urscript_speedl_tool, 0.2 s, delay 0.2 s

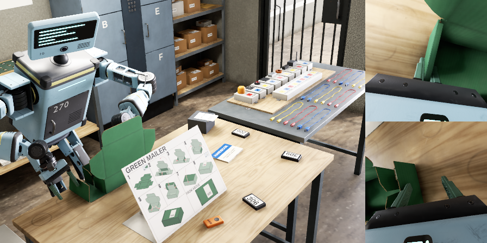R -522 964 1386, 48 86 -17, -68 24 -69, 76. L -266 997 1645, 30 91 -27, -67 0 -74, 10. Base. Camera 1021, -2 44 90, 100 5 0

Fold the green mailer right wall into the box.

speedl(in_tool([-0.038, 0.044, 0.067, -0.57, 0.02, -0.30]), a=5) # right
rq_move(78) # right
speedl(in_tool([0.000, 0.000, 0.000, 0.00, 0.00, 0.00]), a=5) # left
rq_move(236) # left
set_base([0.000, 0.000, 0.00])
